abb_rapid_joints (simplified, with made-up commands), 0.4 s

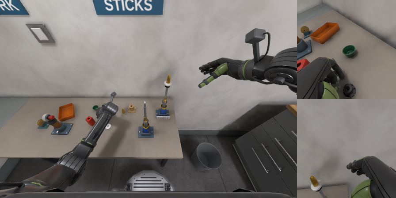R joints 91 79 -75 129 -108 56 -89, 461 -222 404, 23 63 -74, 94 -34 0, 96, tips 15 -12 123, 21 106 124, 4 106 125, -13 107 122, -28 104 102. L joints 21 16 -24 82 -17 -89 108, 532 302 14, 30 -4 -95, -12 -99 0, 26, tips 16 -19 106, 16 -75 108, 6 -44 74, -10 -40 66, -22 -39 59. Torso joints 467. Base. Head 0 49. Camera 101 -1 673, 66 0 -75, 0 -100 0
T_ROB_R: MoveAbsJ [91.4,79.4,-75.0,129.1,-107.7,55.9,-88.5], v10, fine, tool0;
T_ROB_R: g_MoveTo 96.0;
T_ROB_R: Set_thumb [15.0,-12.0,123.1];
T_ROB_R: Set_index [21.1,105.7,124.2];
T_ROB_R: Set_middle [4.0,106.3,125.3];
T_ROB_R: Set_ring [-12.5,106.7,121.6];
T_ROB_R: Set_little [-28.1,104.4,102.2];
T_ROB_L: MoveAbsJ [21.0,16.3,-23.6,82.1,-17.3,-88.7,107.9], v10, fine, tool0;
T_ROB_L: g_MoveTo 25.5;
T_ROB_L: Set_thumb [15.9,-18.7,106.4];
T_ROB_L: Set_index [16.4,-74.7,107.7];
T_ROB_L: Set_middle [6.0,-43.6,74.5];
T_ROB_L: Set_ring [-10.1,-40.3,65.8];
T_ROB_L: Set_little [-21.7,-39.0,59.3];
Set_torso [467.2];
Set_base [0.0,0.0,0.0];
Set_head [0.0,48.8];

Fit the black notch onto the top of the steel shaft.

T_ROB_R: MoveAbsJ [91.5,79.5,-75.0,129.1,-107.6,55.9,-88.6], v10, fine, tool0;
T_ROB_L: MoveAbsJ [21.8,15.9,-25.0,77.8,-17.3,-86.0,110.5], v50, fine, tool0;
T_ROB_L: g_MoveTo 25.8;
T_ROB_L: Set_thumb [15.8,-18.7,107.0];
T_ROB_L: Set_index [16.4,-74.8,107.6];
T_ROB_L: Set_middle [6.8,-43.6,74.0];
T_ROB_L: Set_ring [-10.2,-40.6,65.3];
T_ROB_L: Set_little [-21.3,-39.6,59.0];
Set_base [0.0,-0.1,0.0];
Set_head [0.1,48.7];
